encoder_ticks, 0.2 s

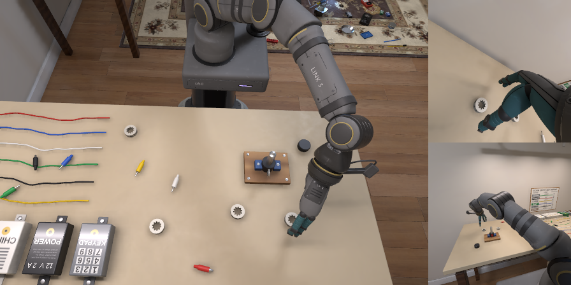R joints -40 53 -23 53 -14 56 63, 626 221 77, 0 0 -100, 88 -47 0, 81, tips 12 -11 103, 20 88 105, 5 90 105. Torso joints 470. Base. Camera 786 17 677, -48 0 -88, -4 100 2
1594,2651,1784,2650,1886,2684,2762,81,12,-11,103,20,88,105,5,90,105,470,0,0,2048

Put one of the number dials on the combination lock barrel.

1593,2666,1782,2673,1884,2649,2776,71,12,-1,104,20,78,105,5,80,105,470,0,0,2048
